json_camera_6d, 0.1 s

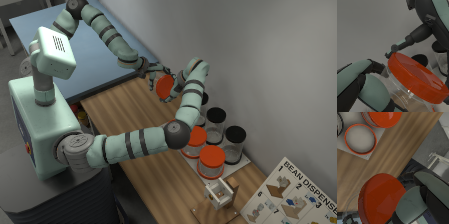R -5 -102 1308, -51 -24 83, -33 94 7, 81, tips 10 -17 100, 20 96 100, 5 95 104. L -30 -125 1340, 24 72 65, -79 53 -31, 81, tips 11 13 102, 18 -90 104, 3 -89 106. Base. Camera 1173, 0 -67 -74
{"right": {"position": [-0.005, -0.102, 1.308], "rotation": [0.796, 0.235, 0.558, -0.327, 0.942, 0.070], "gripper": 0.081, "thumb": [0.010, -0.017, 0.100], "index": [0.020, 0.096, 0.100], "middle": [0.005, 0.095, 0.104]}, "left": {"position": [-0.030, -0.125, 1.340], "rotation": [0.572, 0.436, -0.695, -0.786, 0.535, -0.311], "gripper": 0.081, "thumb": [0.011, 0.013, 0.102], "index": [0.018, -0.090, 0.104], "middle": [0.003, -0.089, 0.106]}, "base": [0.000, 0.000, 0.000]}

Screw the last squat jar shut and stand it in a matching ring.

{"right": {"position": [-0.004, -0.104, 1.308], "rotation": [0.574, 0.607, 0.550, -0.637, 0.753, -0.168], "gripper": 0.081, "thumb": [0.012, 0.015, 0.105], "index": [0.017, 0.063, 0.105], "middle": [0.005, 0.068, 0.106]}, "left": {"position": [-0.030, -0.125, 1.339], "rotation": [0.573, 0.437, -0.693, -0.785, 0.537, -0.310], "gripper": 0.075, "thumb": [0.010, -0.022, 0.104], "index": [0.017, -0.054, 0.108], "middle": [0.004, -0.064, 0.106]}, "base": [0.000, 0.000, 0.000]}
